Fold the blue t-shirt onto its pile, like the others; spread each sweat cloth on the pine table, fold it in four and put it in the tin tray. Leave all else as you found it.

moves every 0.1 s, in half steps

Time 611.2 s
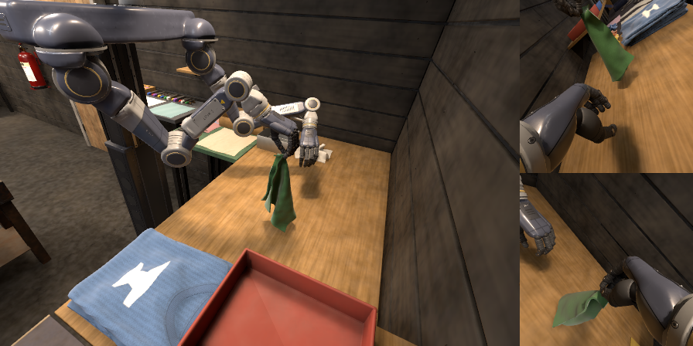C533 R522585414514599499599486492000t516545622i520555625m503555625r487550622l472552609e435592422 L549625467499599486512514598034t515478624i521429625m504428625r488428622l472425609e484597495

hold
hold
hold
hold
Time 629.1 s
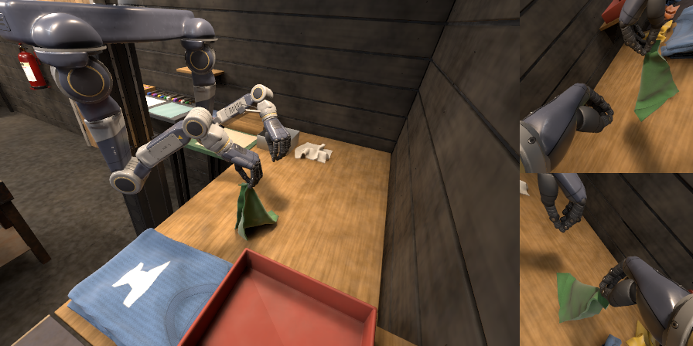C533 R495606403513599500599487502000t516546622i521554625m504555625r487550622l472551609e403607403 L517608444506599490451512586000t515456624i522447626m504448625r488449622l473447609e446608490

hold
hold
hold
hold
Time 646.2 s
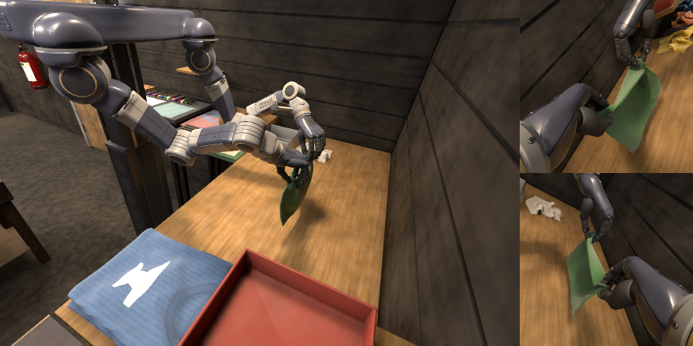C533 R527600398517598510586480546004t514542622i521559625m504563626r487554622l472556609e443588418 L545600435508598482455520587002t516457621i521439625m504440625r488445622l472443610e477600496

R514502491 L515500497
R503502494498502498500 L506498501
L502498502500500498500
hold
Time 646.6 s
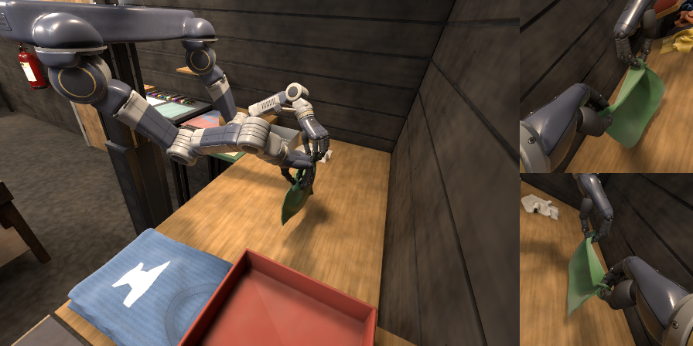C533 R530600397518598510587480546004t514542622i521559625m504563626r487554622l472556609e444587417 L549600433509598481455521587002t516457621i521439625m504440625r488445622l472443610e479599495

hold
hold
hold
hold
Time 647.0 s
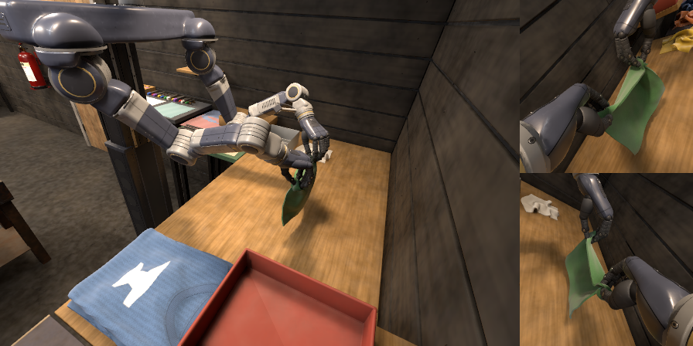C533 R530600397518598510587480546004t514542622i521559625m504563626r487554622l472556609e444587417 L549600433509598481455521587002t516457621i521439625m504440625r488445622l472443610e479599495

hold
hold
hold
hold
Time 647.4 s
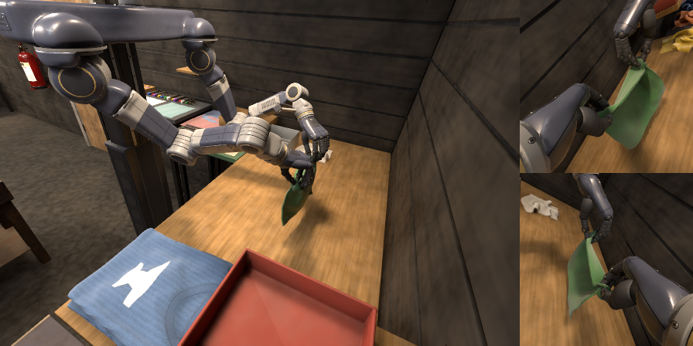C533 R530600397518598510587480546004t514542622i521559625m504563626r487554622l472556609e444587417 L549600433509598481455521587002t516457621i521439625m504440625r488445622l472443610e479599495

hold
hold
hold
hold
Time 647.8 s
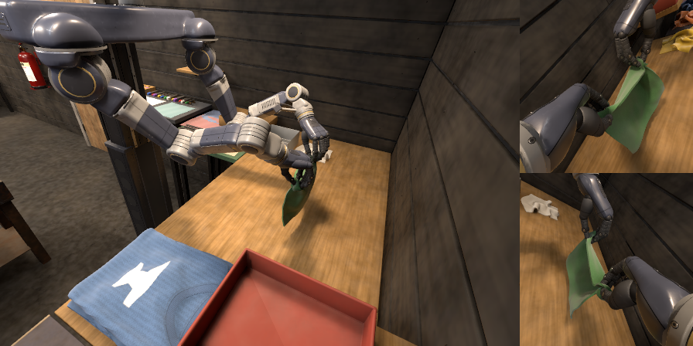C533 R530600397518598510587480546004t514542622i521559625m504563626r487554622l472556609e444587417 L549600433509598481455521587002t516457621i521439625m504440625r488445622l472443610e479599495

hold
hold
hold
hold
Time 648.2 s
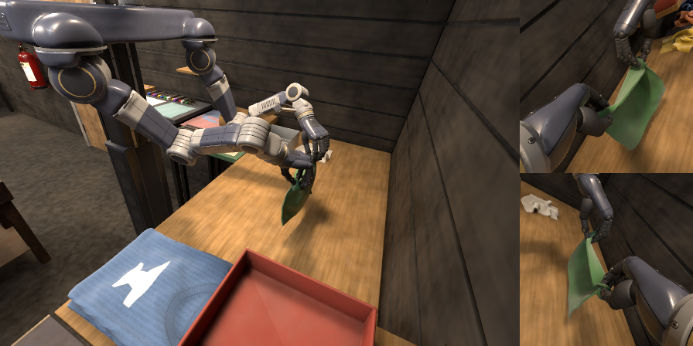C533 R530600397518598510587480546004t514542622i521559625m504563626r487554622l472556609e444587417 L549600433509598481455521587002t516457621i521439625m504440625r488445622l472443610e479599495

hold
hold
hold
hold
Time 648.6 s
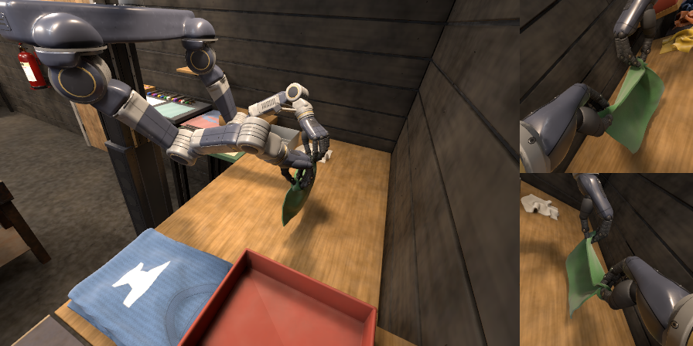C533 R530600397518598510587480546004t514542622i521559625m504563626r487554622l472556609e444587417 L549600433509598481455521587002t516457621i521439625m504440625r488445622l472443610e479599495

hold
hold
hold
hold
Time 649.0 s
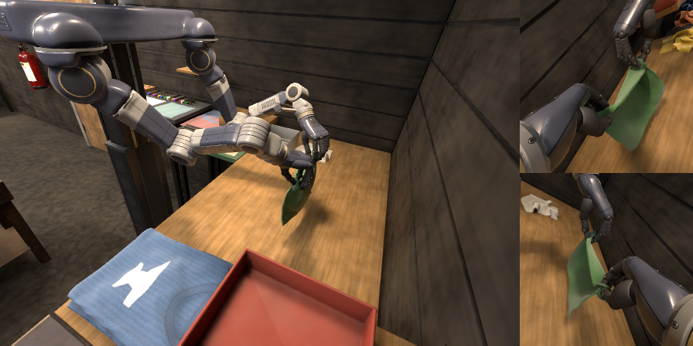C533 R530600397518598510587480546004t514542622i521559625m504563626r487554622l472556609e444587417 L549600433509598481455521587002t516457621i521439625m504440625r488445622l472443610e479599495

hold
hold
R498508498 L497500504
R500518500 L498502502
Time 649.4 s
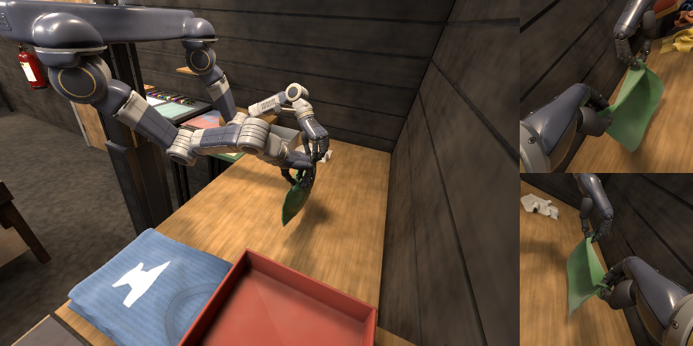C533 R530601397518598510587479545004t514542622i521559625m504563626r487554622l472556609e443588417 L549601433509598481455521587002t516457621i521439625m504440625r488445622l472443610e478599495

R500528502 L498504502
R499534504 L498506502
R499540506e485510503 L496510501
R497546506e483512505 L496512501
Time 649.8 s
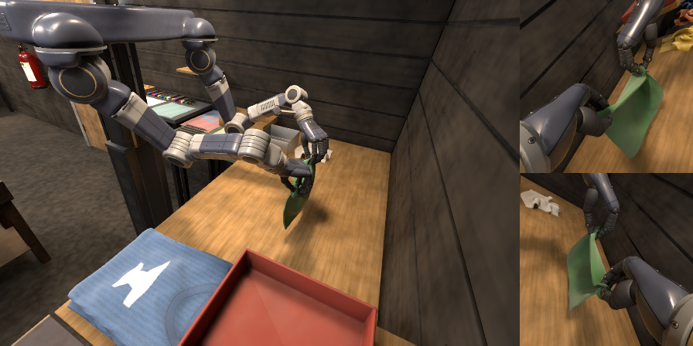C533 R531609398518598510587480545004t514542622i521559625m504562626r487554622l472556609e441590417 L548603433509598482455521587002t516457621i521439625m504440625r488445622l472443610e477600495

R497550507 L493516503
R495550507 L491522504
R484548509500500500500 L484526507
R475544513500498500500 L475530511
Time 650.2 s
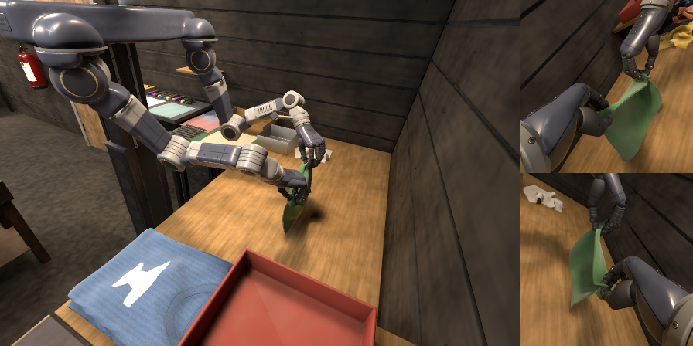C533 R529618400518598510587480546003t514542622i521559625m504562626r487554622l472556609e436593417 L547607434509598482455521587002t516457621i521439625m504440625r488445622l472443610e473602495

R464542515500496498500 L464532517
R458540518500494500500 L457534522
R457540520498494502500 L457534522
R457540520498494502500 L462534519502500500500
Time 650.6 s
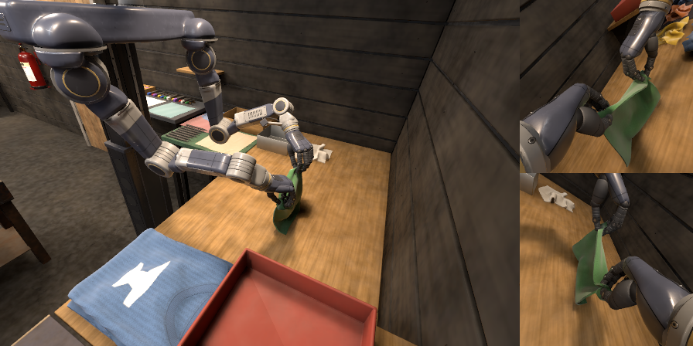C533 R521627404517598510585480550003t514542622i521559625m504562626r487554622l472556609e426599416 L537616438509598482455521587002t516457621i521439625m504440625r488445622l472443610e460606494

R458540518498494502500e456518495 L462534519
R460542519497494504500 L462534519502500500500
R460540519497496504500 L462534519504500501500
R458540518499496504500 L462534519
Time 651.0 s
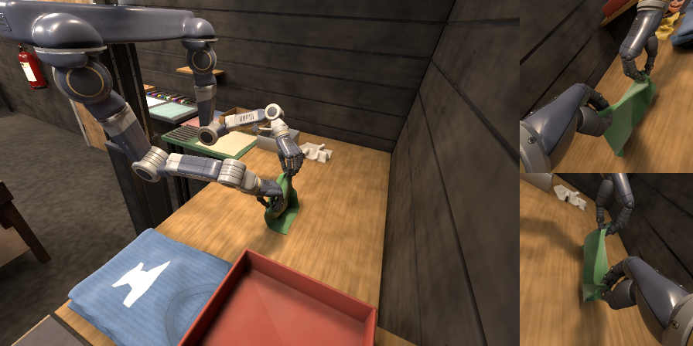C533 R512636409514599509583483553003t514542622i521559625m504562626r487554622l472556609e416603414 L529624442509598483455519587002t516457621i521439625m504440625r488445622l472443610e448608492

R460540519499494504500 L462536519502500502500
R462538517497494504500 L462536519
R464536515497494504500 L462534519502500500500
R466536516497494504500 L462536519504500501500
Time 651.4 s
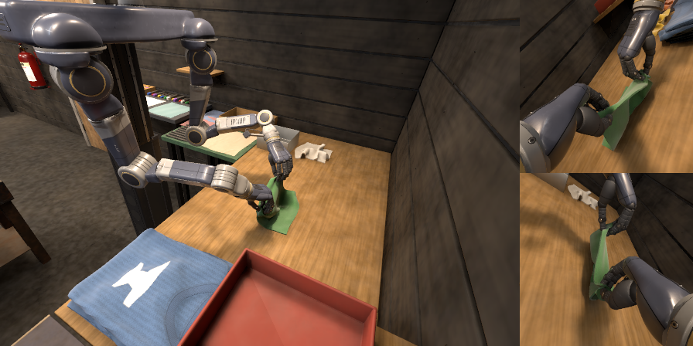C533 R505643412511599508581486557003t515542622i521559625m504561626r487554622l472556609e407606410 L522632446508598484454518587002t516457621i521439625m504440625r488445622l472443610e436607488

R468534516498494502500 L464538517
R469534514498492502500 L464536517
R469534512500492502500 L464536517502500502500
R471532513499494504500 L464538517504500503500
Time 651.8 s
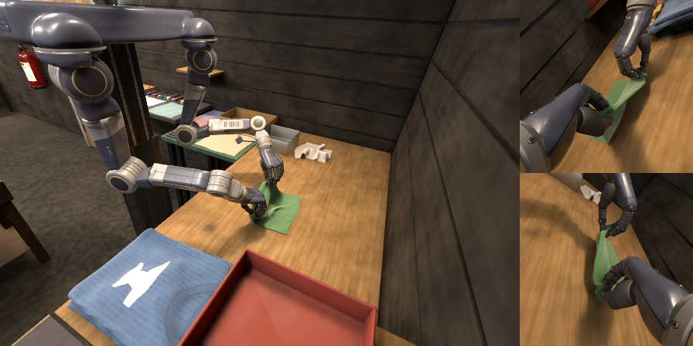C533 R498651415509599508578488562003t515542622i521559625m504561625r487554622l472556609e400607404 L513641450507599486454516588002t516457621i521439625m504440625r488445622l472443610e426605483

R475530513497494504500 L464540517
R475528511498494502500 L464538517502500500500t501490496
R478524510498492502500 L464538517502500500500e470486478
R480520508497492504500 L464538517504500501500e474486479
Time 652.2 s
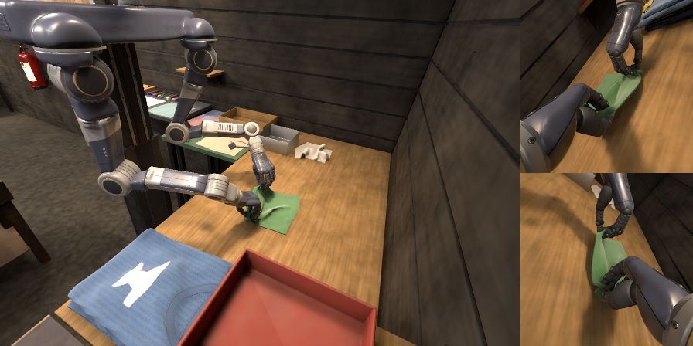C533 R494656418507600506575491566003t515542622i521559625m504561625r487554622l472556609e397607400 L507649454507599487454514588002t516457621i520440625m504440625r488445622l472443610e419602479

R484516507497494504500 L466534516504500503500e477488483
R487512506498494502500 L471530515504500503500
R491510504498494502500 L475526513
R493508505498494502500 L477522512502500500500
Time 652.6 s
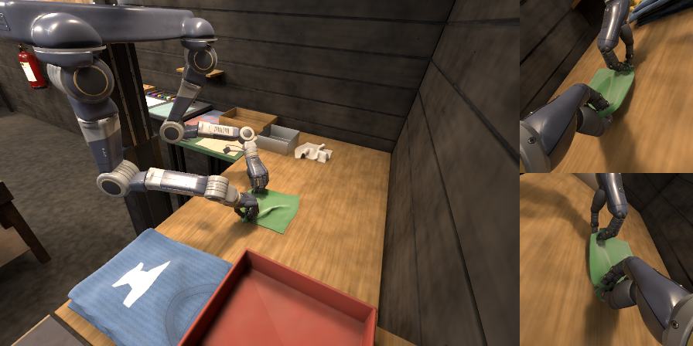C533 R491659419504600505571494570003t515542622i521559625m504560625r487554621l472556609e396607399 L500657457505599489454512588002t516457621i520439625m504440625r488445622l472443610e414600476

R493504503 L484516509502500500500
R494502501500498502500 L489512506502500500500
R496502499 L493506505
hold
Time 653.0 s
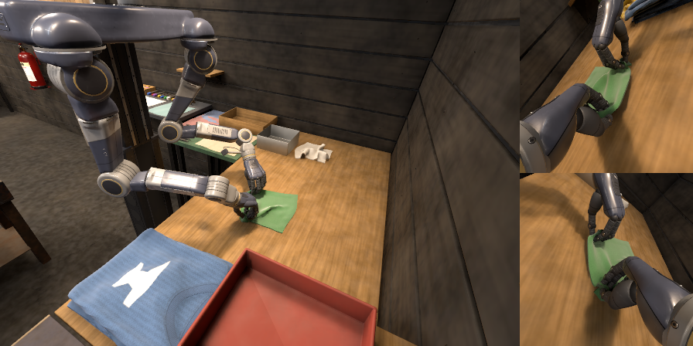C533 R491659419504600504570494571003t515542622i521559625m504561625r487554621l472556609e396607400 L498659458505599490454511588002t516457621i520439625m504440625r488445622l472443610e412599475

L498498502
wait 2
R500500500503504496500t502510496i500491497m500495498r500501500l500501500 L500498498t501492498i500510497l500499500
R504500503508508491500t501502500i500495499m500497499r500503500l500503500 L503498494498500500500t500500501i500506498m500502499r500497500l500497500
R504502503508506491500t500491502i500503500m500502500r500509500l501507500 L501502494t499511503i500499500m500498500r500492500l500492500
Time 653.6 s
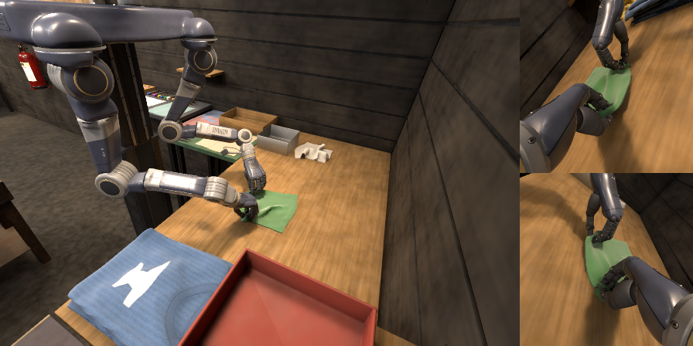C533 R491659420506600506571492570003t515542622i521559625m504560625r487554621l472557609e395608398 L498659458505599490454511588002t516457622i521439625m504440625r488445622l472443610e412599476

R500504502t500491502i500502500m500501500r500507500l500506500 L498506498i500499500m500499500r500494500l500495500
R496504499t500486502i500508500m500506500r500511500l500507500 L497506504t499515502i500493500m500494501r500492500l501493500
R494502499t500493501i500503500m500504500r500507501 L497500506t500506501i500497500m500498501r500497500l500497500
R494500497t500493500i500506500m500509500r500507501l500507500 L497498506t500507500i500494500m500494500r500494500l500493500
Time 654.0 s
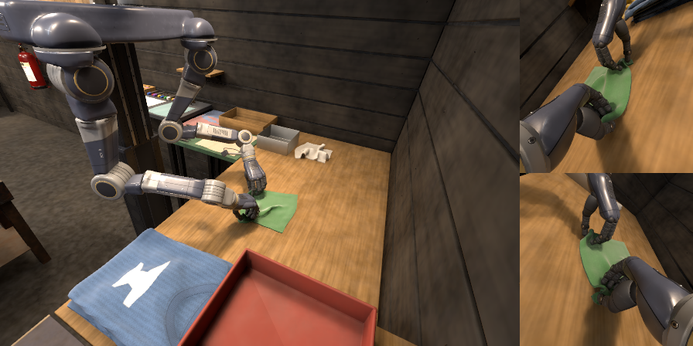C533 R491660420509599508572488568020t515529625i521565625m504564624r487566621l472565610e394608396 L498660458505599490454512588021t515472625i521435625m504436626r487435622l473434610e412599476

R494500497t500498500i500501500m500506501r500501500l500502500 L497498506t500500499i500499500m500499500r500499500l500498500
R494500497t500493500i500505500m500510501r500504500l500506500 L495498505t500505500i500495500m500494500r500494500l500494500
R494498499t500496500i500501500m500505501r500501500l500502500 L495498505t500501500i500499500m500499500r500499500l500499500
R494498497t500491500i500506500m500510501r500505500l500506500 Lt500506500i500494500m500494500r500494500l500494500
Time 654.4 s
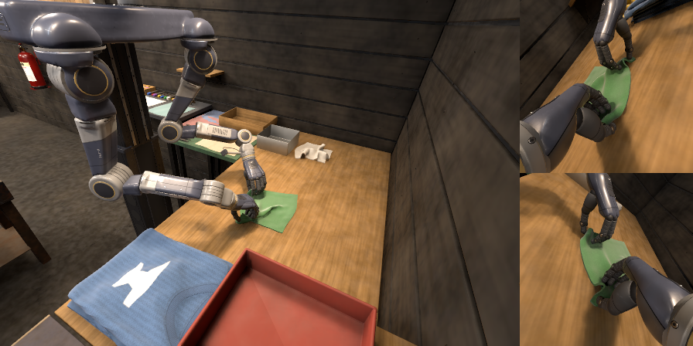C533 R490660419509599509572488568030t515525624i521568625m504571625r487569622l472570610e393607395 L497660459505599490454512588027t515474624i521432625m504432626r487431622l472429610e412599475

R494500497t500494500i500502500m500505501r500502500l500502500 L497498506t500501500i500499500m500499500r500499500l500500499
R494500497t501491500i500506500m500509500r500505500l500506500 L495498505t500506500i500494500m500494500r500494500l500494499
R494498497i500502500m500505500r500503500l500503500 L495500505t500501500i500499500m500499500r500499500l500499500
R494498497t501491499i500505500m500507499r500506500l500506500 L497500506t500506500i500494500m500494500r500494500l500493500
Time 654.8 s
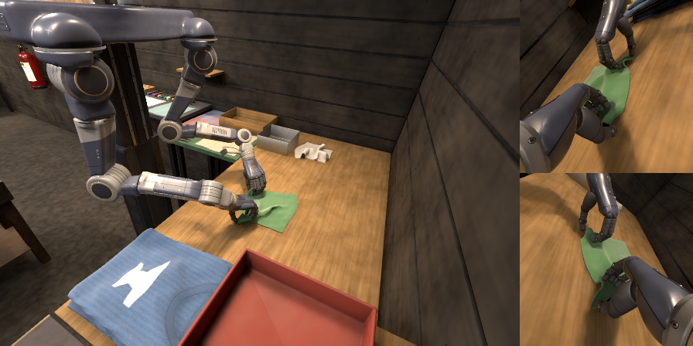C533 R489660418509599508572488568044t515517624i521573625m504579625r487573622l472576610e392607394 L497660459505599490454512588036t515479624i521427625m504427625r487427622l472425609e412599475

R496500497m500504500r500504500 L497498506
R496490497500504500500 L495492505
R494476497500508502500t500503501i500498500m500502500r500497500l500497499 L495486505
R493462497497512504500t500513500i500494499m500498500 L495476505502498500500
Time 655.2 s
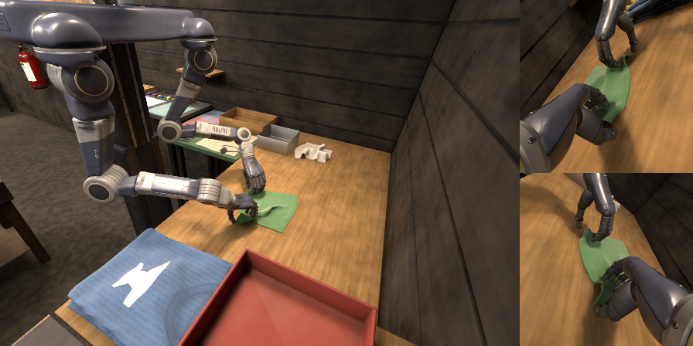C533 R489657417508599508574488566054t516511624i521576625m504584625r487577622l472579609e391607392 L496659461505599490454512588045t515483624i521423625m504423626r487422622l472420609e411598475

R493450495495518503500t500521498i499491498m500495499l500497500 L497464506504496501500
R493444493497524504500t501521496i499490498m500493499r500498500l500499500 L499458506504494503500
R494448491500528502500t499494501i500506501m500496500r500503500l500503500 L502456509504490503500
R496452489500528502500m500498501e490496478 L508458510502490500500
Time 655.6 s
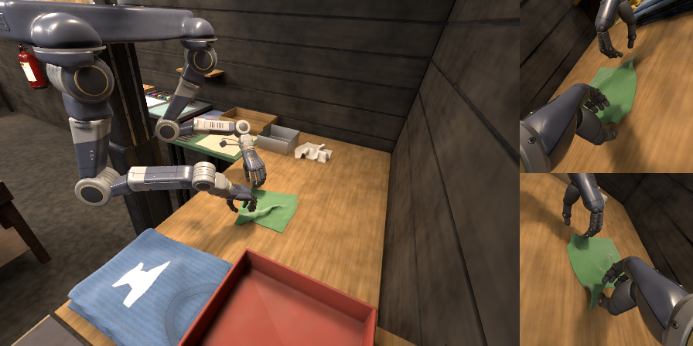C533 R487646415507600505585492553028t516530622i520568624m504578624r487574622l472577609e387607387 L496650462504600493449508586045t515483624i521423625m504423626r487422622l472420609e410597474

R498454487500528502500 L512458511502488500500
R500458488500528502500 L518458510502486502500e511506494
R503460486500528502500i500501500 L523460509502488502500
R503464486500528502500 L527462509502488500500
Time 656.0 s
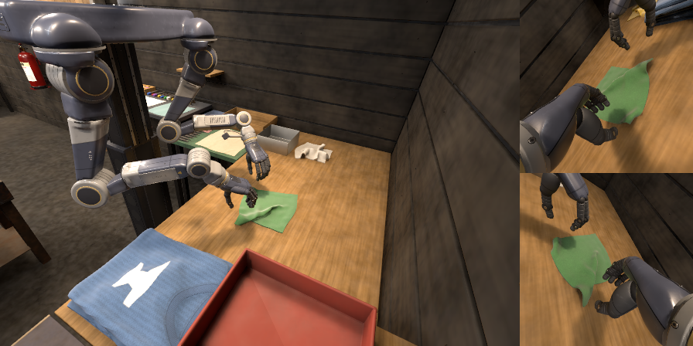C533 R488637412506600503594493533046t514516624i521577625m504577625r487577622l472579609e387606386 L500641464504600494441507581045t515483624i521423625m504423626r487422622l472420609e412599474

R505470487498528502500 L531462508500486500500
R507478485498526502500 L535464507500488500500
R509482485500524502500 L535468507502490500500
R509490487500520502500 L531476506502490500500
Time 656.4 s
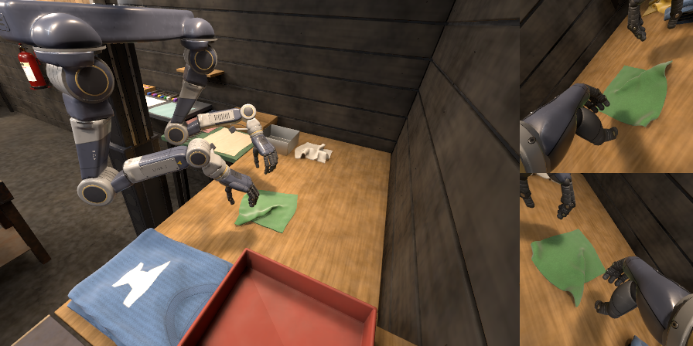C533 R490631408505600502599494513046t515516624i521577625m504577625r487577622l472579609e389607389 L508633466504600496434506575045t515483624i521423625m504423626r487422622l472420609e419602477

R506496491500514500500 L524482505500492500500
R503498494498508500500 L514488503500496500500
hold
hold
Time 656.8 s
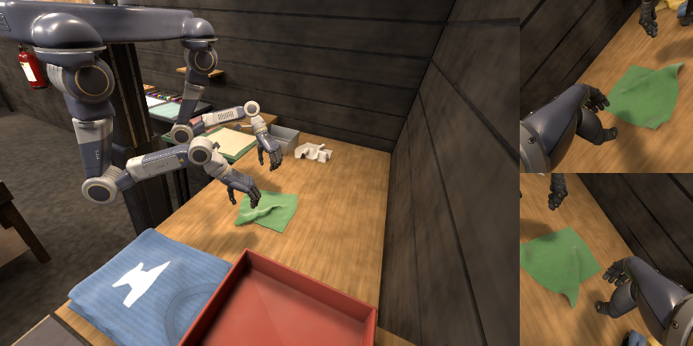C533 R491631407505600500600495506046t515516624i521577625m504577625r487577622l472579609e390607391 L512631467504600496431505572045t515483624i521423625m504423626r487422622l472420609e423604479

R500502502500502500500 L500502500500498500500
R513510505502506500500 L513510496498492502500
R531520506504512499500 L528522491495486503500
R549532508506520499500 L543532486495478503500
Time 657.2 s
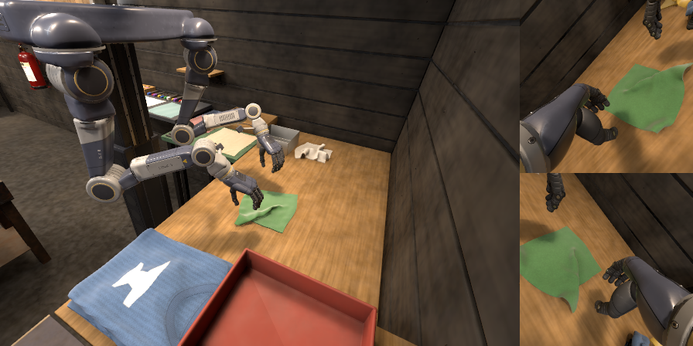C533 R494633408505600502600495501046t515516624i521577625m504577625r487577622l472579609e393608394 L515633465502600495427505568045t515483624i521423625m504423626r487422622l472420609e424604480

R561540510508526500500 L554540484493472503500
R567544511508528500500 L558544483493470505500
R567544511509528498500 L560544483493470505500
R566544509509528498500e551484561 L558542483493470503500
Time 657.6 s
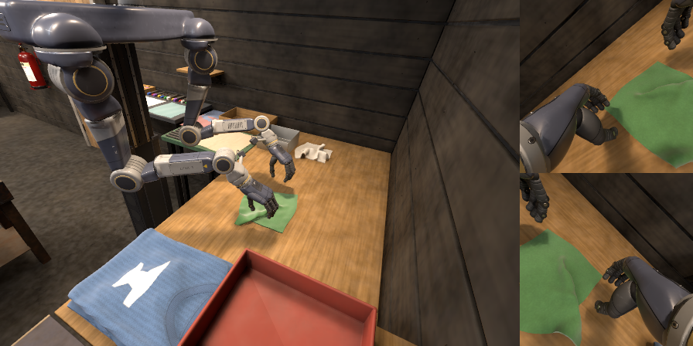C533 R509643410506600507598496481046t515516624i521577625m504577625r487577622l472579609e403606407 L528643461499600490414504550045t515483624i521423625m504423626r487422622l472420609e431606485

R562542508509526498500e556480560 L556542482493470503500
R551534510507522497500 L548534485493474503500
R538528505504516499500 L535528488496480501500
R520530502502510498500 L516530493498490500500
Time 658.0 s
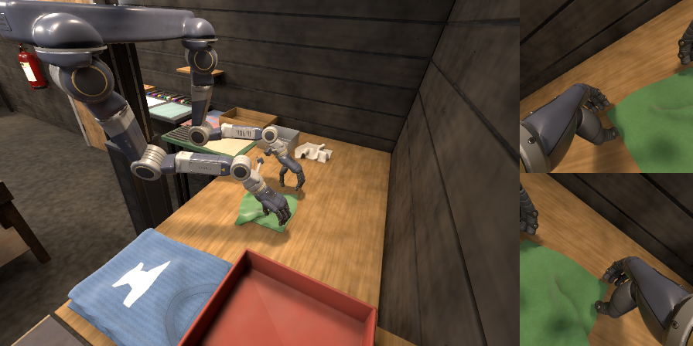C533 R521651412508599512594497465046t515516624i521577625m504577625r487577622l472579609e414602417 L539651458499599486406503533045t515483624i521423625m504423626r487422622l472420609e439607489

R504534501 L502534498
R496534499 L496532499
R496528497 L496528499
R498520500 L498520500
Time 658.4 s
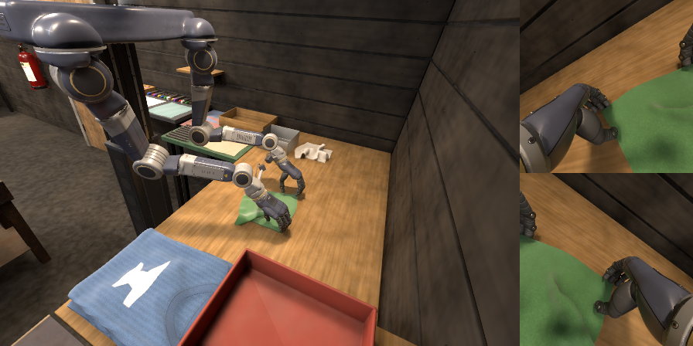C533 R522659412508599512593496463046t515516624i521577625m504577625r487577622l472579609e415602417 L540659458499599486405504532045t515483624i521423625m504423626r487422622l472420609e440607489

R498514500 L498514500
R498510500 L498510500
R496506499 L498506500
R496504499t501501500
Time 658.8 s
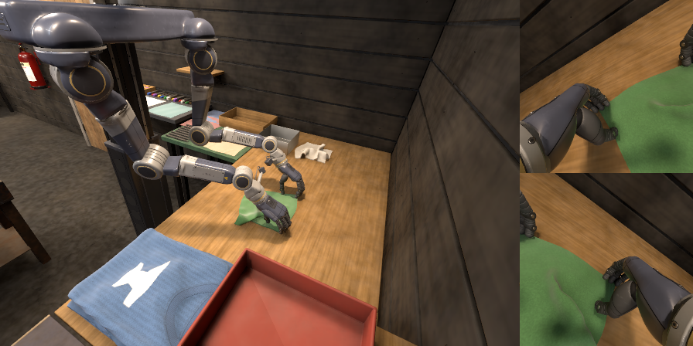C533 R522661412509599512593496463046t515516624i521577625m504577625r487577622l472579609e415602417 L540661458499599486405504532046t515483624i521423625m504423625r487422622l472420609e440607489

L498504500
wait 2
Rr500497500l500497500 L496504501t500499500r500503500l500503500
R496504501t501508499i500496500m500498500r500494500l500495500 L494504501t500493500i500503500m500502500r500506500l500506500
R494504501t501515498i500493499m500496499r500495500 L492504500t501486498i500507499m500504499
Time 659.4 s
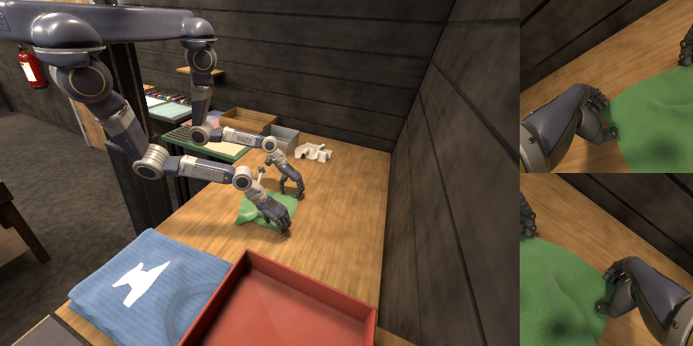C533 R522661412509599512593496463044t515517624i521576625m504577625r487575622l472577609e415602417 L540661458499599486405504532044t515482624i521423625m504423625r487425622l472423609e440607489

R492504500t502521496i500489498m500494499l500497500 L491504502t501479496i500510499m500506499
R491504502t501518496i500490498m500494499r500497500l500496500 L491502502t501481496i500510499m500506499r500503500l500503500
R491502502500500498500t501512497i500492499m500494499r500495500l500495500 L491502502498500498500t501487497i500508499m500506499r500504500l500504500
R489502502t500507499i500494500m500494500r500494500l501495500 L491500502t500492498i500507498m500507499r500506500l500506500
